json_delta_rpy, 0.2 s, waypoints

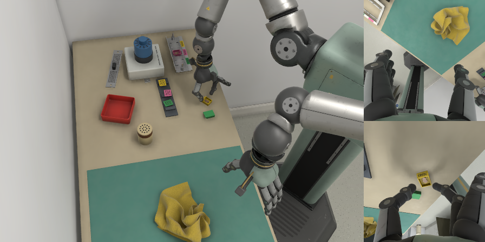R 153 -467 42, 3 21 -98, -99 16 0, 35, tips 0 -27 145, 23 101 131, 0 25 146, -23 101 131. L 479 -81 274, 0 0 -100, 0 -100 0, 126, tips 0 76 145, 23 -74 147, 0 -74 147, -23 -74 147. Base. Camera 909 22 1101, -45 -36 -81, -67 74 4

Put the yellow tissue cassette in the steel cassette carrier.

{"right": {"position": {"x": -1.1, "y": 0.3, "z": -3.1}, "rotation": {"roll": -0.1, "pitch": 0.0, "yaw": -0.2}, "thumb": {"thumb_x": 0.0, "thumb_y": 0.1, "thumb_z": 0.0}, "index": {"index_x": 0.0, "index_y": 2.3, "index_z": -2.2}, "middle": {"middle_x": 0.0, "middle_y": 0.1, "middle_z": -0.1}, "ring": {"ring_x": 0.0, "ring_y": 2.5, "ring_z": -2.4}}, "left": {"position": {"x": -0.3, "y": 0.9, "z": 0.3}, "rotation": {"roll": -0.1, "pitch": 0.0, "yaw": 0.0}}}
